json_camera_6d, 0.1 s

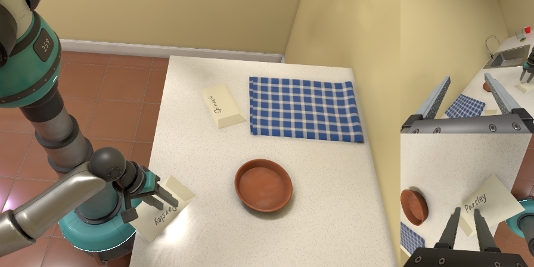R -82 173 843, 43 49 75, -90 24 36, 31. L -49 -363 773, 64 67 -36, -72 69 0, 80. Camera 829, 1 -56 -83
{"right": {"position": [-0.082, 0.173, 0.843], "rotation": [-0.001, 0.836, -0.548, -0.902, 0.236, 0.361], "gripper": 0.031}, "left": {"position": [-0.049, -0.363, 0.773], "rotation": [-0.248, -0.266, -0.931, -0.724, 0.690, -0.005], "gripper": 0.080}}

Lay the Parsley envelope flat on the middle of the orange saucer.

{"right": {"position": [-0.101, 0.170, 0.832], "rotation": [0.042, 0.847, -0.530, -0.830, 0.326, 0.454], "gripper": 0.031}, "left": {"position": [-0.049, -0.363, 0.773], "rotation": [-0.248, -0.266, -0.932, -0.724, 0.690, -0.004], "gripper": 0.080}}
